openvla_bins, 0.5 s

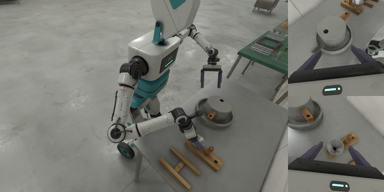R 310 238 848, 56 57 61, 6 70 -71, 111. L 519 -74 1144, -1 99 11, -99 0 -12, 128. Base. Camera 1599, 8 -72 -69

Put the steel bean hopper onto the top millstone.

138 147 148 127 129 129 222 128 128 128 128 128 128 255 128 128 128
